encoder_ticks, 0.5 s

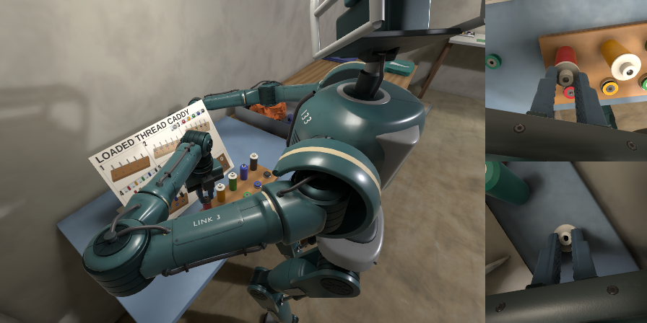R joints 70 18 -78 49 87 -58 -33, 648 -92 20, 23 39 -89, 85 -53 -1, 13. L joints 84 46 -92 125 83 -87 47, 355 150 106, 0 0 -100, -52 -85 0, 21. Torso joints 401. Base. Camera 58 503 656, 33 -67 -67, -90 -44 0
2841,2250,1162,2601,3035,1385,1672,13,3004,2576,1000,3469,2993,1058,2587,21,401,0,0,2048

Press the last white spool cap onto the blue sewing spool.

2848,2360,1132,2767,3036,1389,1743,0,3018,2581,1011,3472,3013,1046,2584,60,400,0,0,2048
